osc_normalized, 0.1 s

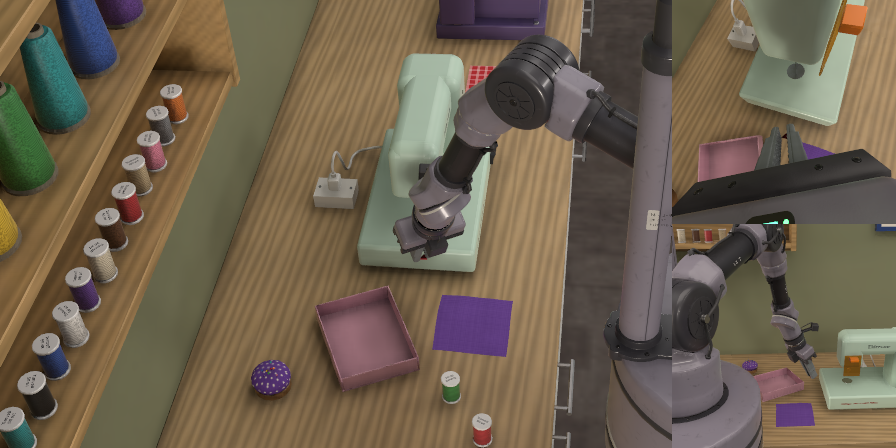R 339 497 959, 39 22 -90, 50 -87 0, 12. Camera -1031 218 2380, 69 22 -69, 19 -97 -11

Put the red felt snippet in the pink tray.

[-0.120, 0.082, -0.023, 0.000, 0.000, 0.000, 0.99]
